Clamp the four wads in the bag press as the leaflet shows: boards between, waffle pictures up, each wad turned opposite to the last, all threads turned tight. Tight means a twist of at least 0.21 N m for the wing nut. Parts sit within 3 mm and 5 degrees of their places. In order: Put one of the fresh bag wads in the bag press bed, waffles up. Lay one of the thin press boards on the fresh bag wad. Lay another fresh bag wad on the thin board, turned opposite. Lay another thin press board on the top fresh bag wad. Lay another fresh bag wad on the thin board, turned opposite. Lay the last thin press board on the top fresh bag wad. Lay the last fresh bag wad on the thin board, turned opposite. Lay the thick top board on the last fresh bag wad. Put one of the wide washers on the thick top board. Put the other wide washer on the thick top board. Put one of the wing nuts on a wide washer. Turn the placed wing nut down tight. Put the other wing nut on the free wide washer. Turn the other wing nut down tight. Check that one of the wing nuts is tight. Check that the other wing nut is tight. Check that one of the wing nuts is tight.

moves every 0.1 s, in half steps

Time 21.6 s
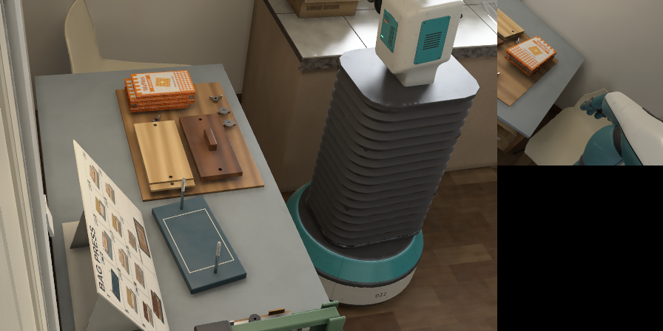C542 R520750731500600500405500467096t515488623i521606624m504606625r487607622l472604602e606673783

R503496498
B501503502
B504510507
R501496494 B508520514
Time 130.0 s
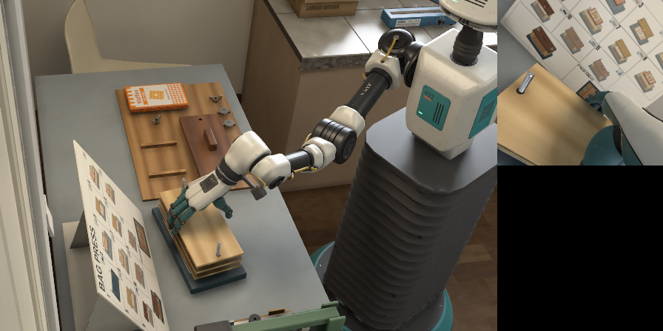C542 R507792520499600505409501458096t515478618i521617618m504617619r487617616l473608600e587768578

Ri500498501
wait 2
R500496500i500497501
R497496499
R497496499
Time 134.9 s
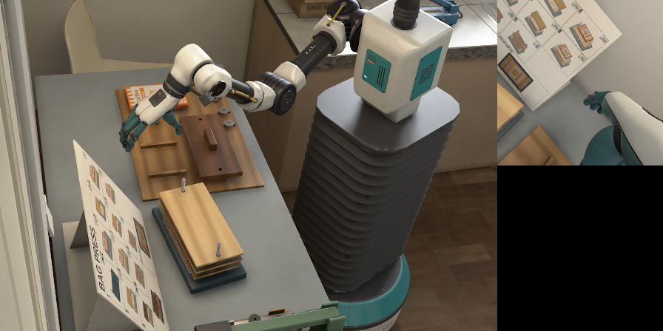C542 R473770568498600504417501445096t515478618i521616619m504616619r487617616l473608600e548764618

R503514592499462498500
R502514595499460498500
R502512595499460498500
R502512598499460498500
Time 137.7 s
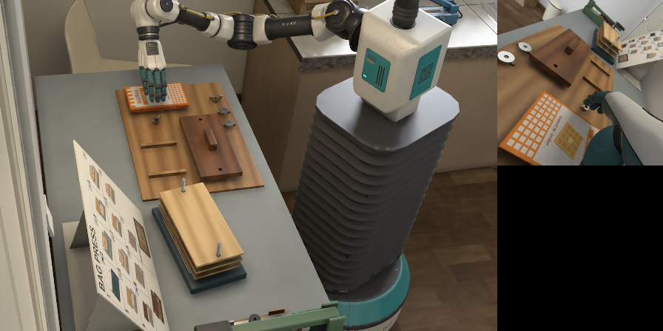C542 R467797657501600496529496404096t515478618i521616619m504616619r487617616l473608600e529771704

R503532501
R504524500
R503518498
R503514498
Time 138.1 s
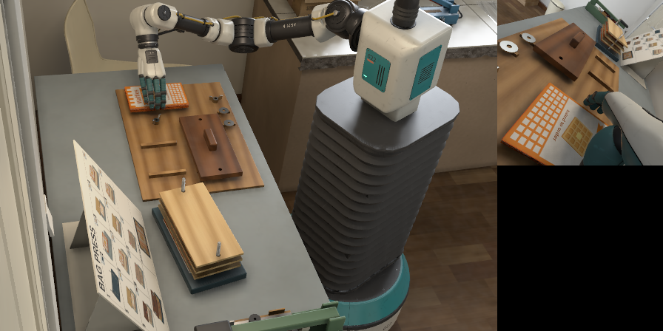C542 R466803657501600496529496404096t515478618i521616619m504616619r487617616l473608600e530773703

R503510498
hold
hold
R503496501
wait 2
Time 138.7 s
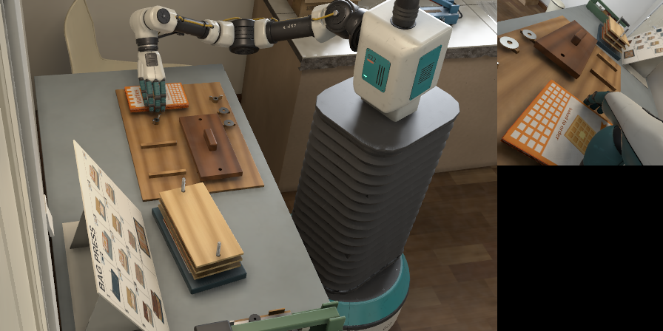C542 R466805657501600496529496404096t515478618i521616619m504616619r487617616l473608600e530774703

Rt500506503i500494503m500495503r500495503l499493504
hold
Ri500497502m500495503r500495503l499495503
Rt500504502i500502499m500496503r500496503l499495503
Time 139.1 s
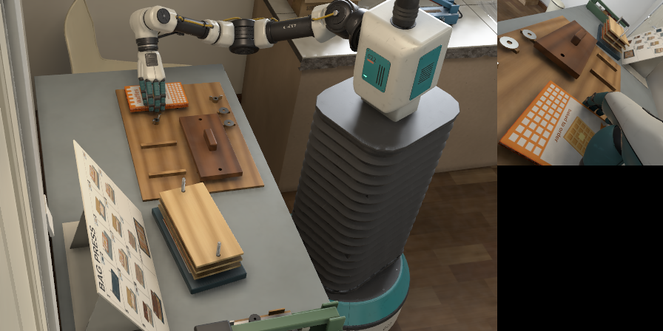C542 R466805657501600496529496404096t515483620i521611621m504611622r487612619l473598605e530774703

Rt500503502m500496503r500496503l500495502
Rt500501501m500495502r500495502
Rt500503501i500498501m500498500r500498501l500509496
Rt500511503i500494503m500498500r500497501
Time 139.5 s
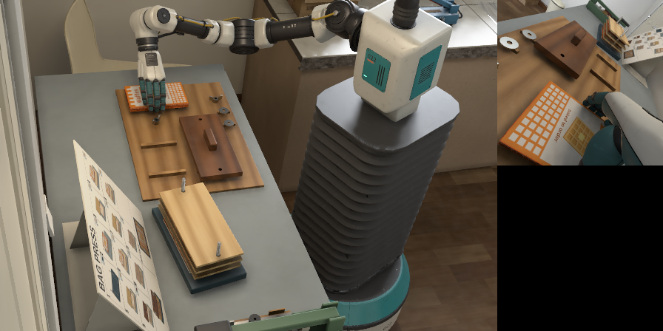C542 R466805657501600496529496404096t515483621i521613620m504608625r487609621l472596606e530774703

Rt500518504i500491503m500496500
Rt500519504i500492503m500495501r500496501
Rt500518503i500491503m500492501r500495501l499501500
Rt500521505i500486506m500487502l500497501
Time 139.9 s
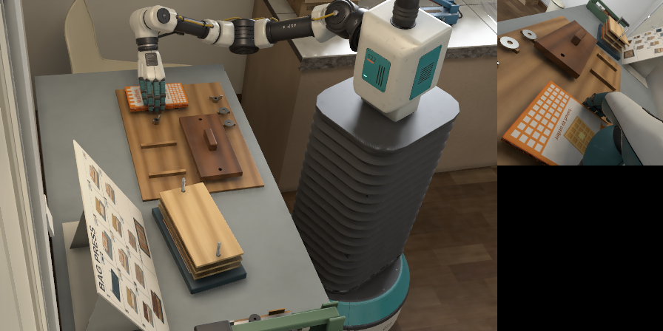C542 R466805657501600496529496404096t516490623i521609622m504608624r487608621l472602604e530774703

Rt499519504
Rt499519504m500490501r501496501l500498501
hold
hold
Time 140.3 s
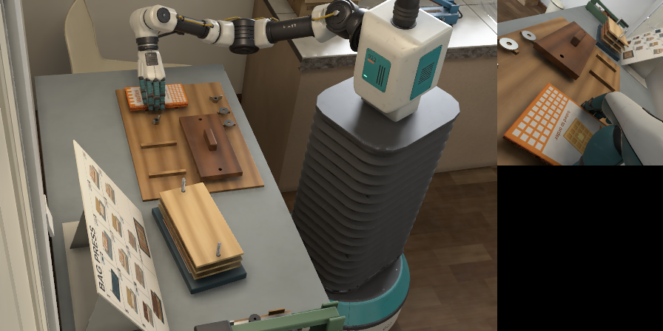C542 R466804657501600496529495404096t515491624i521606624m504603625r488604622l472599605e530774703

R503496501
R503490501
R504484500
R504478500
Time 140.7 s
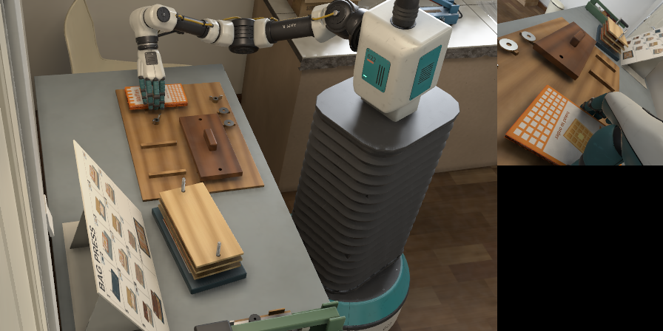C542 R466804657501600496529496404094t514494625i521604625m504601625r488603622l472599605e530773703

R504470500
R503462501
R503452501
R504444495500502500500
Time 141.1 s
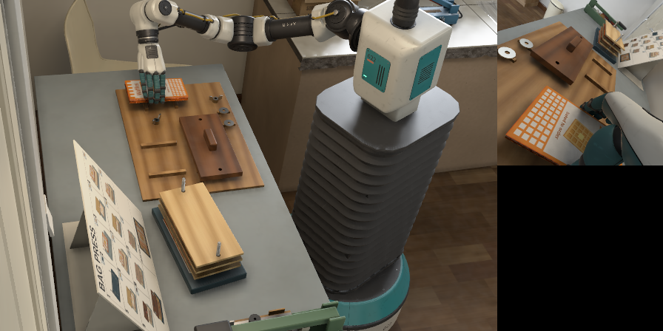C542 R466797657501600496529496404093t514494625i521604625m504601625r488603622l472599605e529771703

R505434478500506500500t501515503i499493502
R506430456500512500500
R510444428502520499500
R512462405503526501500
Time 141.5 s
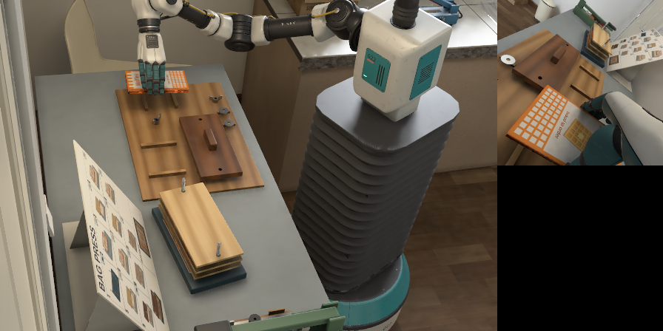C542 R467785649501600497521496402093t515494625i521604625m504601625r488603622l472599605e527770699

R512474394501530502500
R511476392500530500500
R512478394500530500500
R513478391500530500500
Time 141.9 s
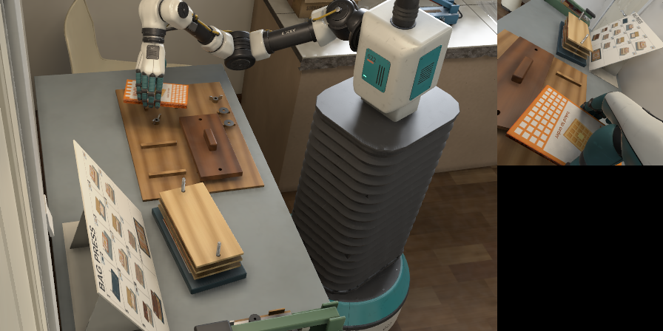C542 R469781628501600497500497400093t515494625i521604625m504601625r488603622l472599605e527776682

R514478393503530501500
R512476394503528501500
R512476394501528502500
R512478394501530502500t501514503i499493502m501495501
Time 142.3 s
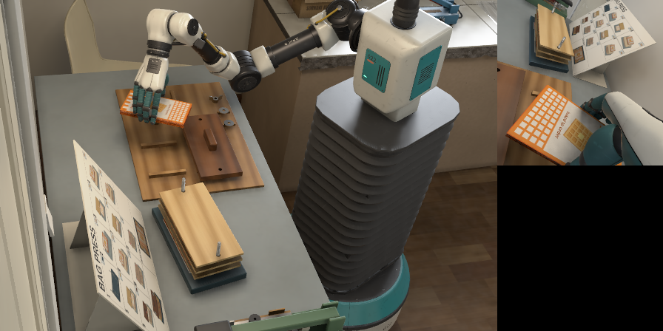C542 R471777606501600498480498402093t515494625i521604625m504601625r488603622l472599605e530777658

R512478394501530502500
R513478391501530502500
R511478392501528502500
R512478394503528501500
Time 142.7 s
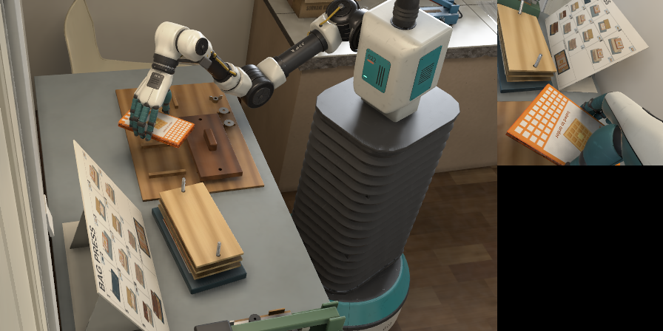C542 R473774584501600499460499408093t515494625i521604625m504601626r488603622l472599605e537773636

R512478394503530501500
R513478396501530502500
R510480407501526502500
R508482422501522502500
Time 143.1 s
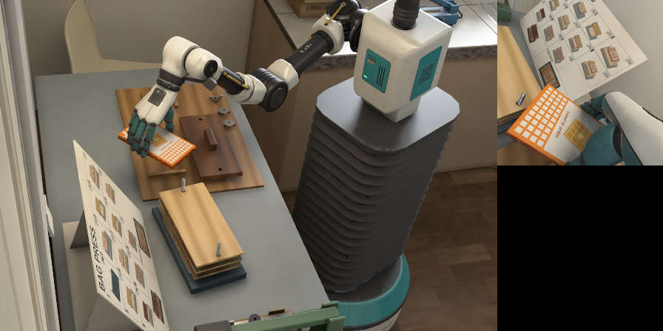C542 R476770564501600500442501418093t515494625i521604625m504601626r488603622l472599605e544763620

R505486440501516502500
R505490455498512501500
R504492472498508501500
hold
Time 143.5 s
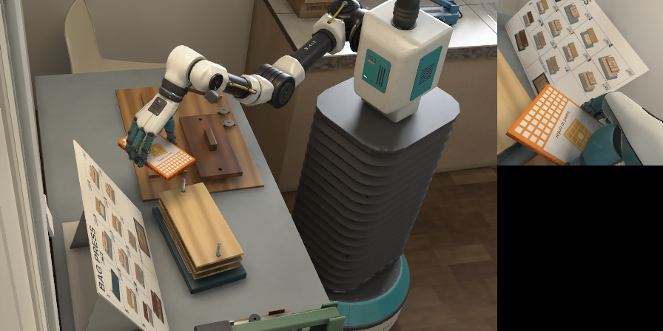C542 R476768554501600500435501424093t515494625i521604625m504601626r488603622l472599605e547755615

hold
hold
hold
hold
R504498502i500494502m500494501
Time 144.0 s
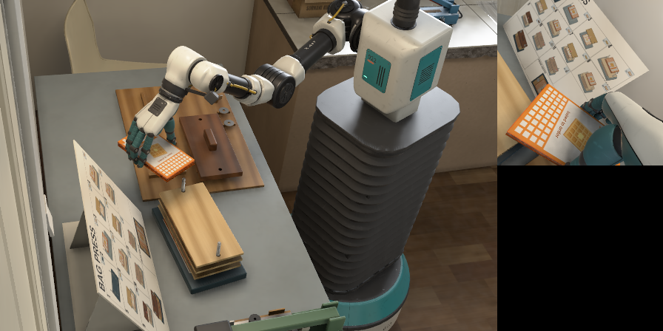C542 R476768554501600500435500424093t515494625i521604625m504601626r488603622l472599605e547755615

hold
hold
hold
hold
B500504498
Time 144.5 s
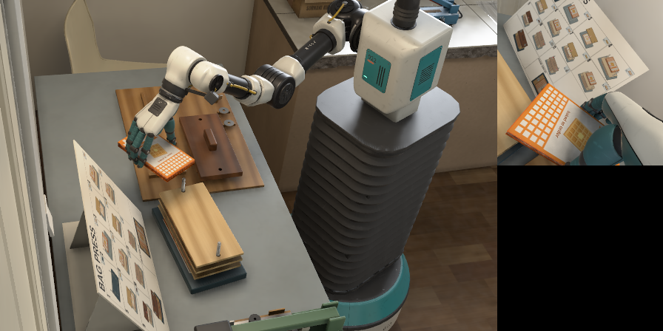C542 R476768554501600500435500424093t515494625i521604625m504601626r488603622l472599605e547756615

B501512494
B501521489
B501530485
Rt499513502m500494500 B502537482
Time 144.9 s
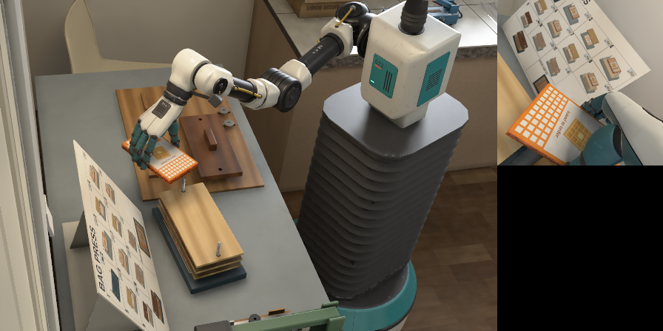C542 R479768551501600500432500427093t515495625i521604625m504601626r488603622l472599605e552756611

B503544478
B503551475
Rt500514502i500492502m500492500l500499501 B504556472
B504561469
